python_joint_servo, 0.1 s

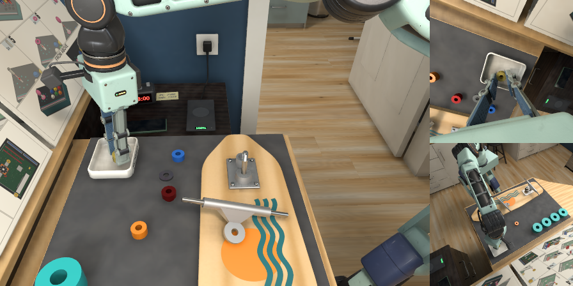R joints 44 63 34 44 -31 76 -39, 620 -372 44, 7 -4 -100, 30 -95 6, 23. Torso joints 274. Base. Camera 603 149 466, -25 -73 -64, -95 32 0
arm.servo_j([0.774, 1.091, 0.594, 0.762, -0.540, 1.320, -0.675])
arm.gripper.move(0.023)
torso.move(0.274)
base.move(0.000, 0.000, 0.000)

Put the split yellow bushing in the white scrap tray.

arm.servo_j([0.776, 1.091, 0.594, 0.768, -0.539, 1.314, -0.675])
arm.gripper.move(0.019)
